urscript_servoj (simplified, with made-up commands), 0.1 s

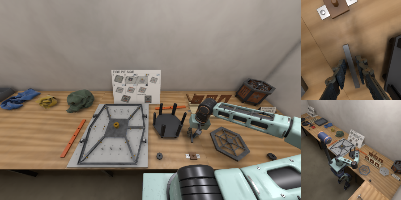R joints 90 70 82 134 -81 71 52, 335 -147 872, 0 -1 -100, 18 98 -1, 26. Torso joints 370. Base. Camera 2 135 1512, 73 0 -69, 0 -100 0
servoj([1.5636, 1.2162, 1.4264, 2.3461, -1.4131, 1.2339, 0.9066])
rq_move(207)
set_torso([0.370])
set_base([0.000, 0.000, 0.0000])

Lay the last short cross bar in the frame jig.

servoj([1.5638, 1.2148, 1.4261, 2.3466, -1.4124, 1.2326, 0.9152])
rq_move(255)
